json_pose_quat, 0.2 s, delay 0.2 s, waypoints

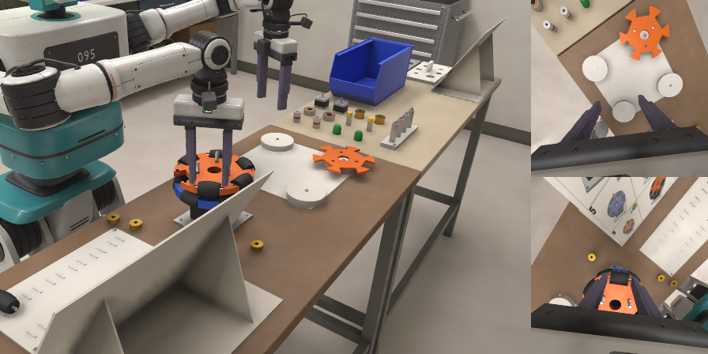R 483 -17 1015, 0 0 -100, -90 -44 0, 55. L 409 373 1052, 0 0 -100, 89 -46 0, 87. Base. Camera 1008 -764 1520, -41 78 -48, 87 49 6
{"right": {"position": [0.483, -0.017, 1.015], "rotation": [0.000, 0.850, -0.527, 0.001], "gripper": 0.055}, "left": {"position": [0.409, 0.373, 1.052], "rotation": [0.002, -0.853, -0.521, -0.001], "gripper": 0.087}, "base": [0.000, 0.000, 0.000]}

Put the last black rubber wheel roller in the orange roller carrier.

{"right": {"position": [0.458, -0.073, 1.020], "rotation": [0.000, 0.848, -0.530, 0.001]}, "left": {"rotation": [0.002, -0.857, -0.516, 0.000]}}
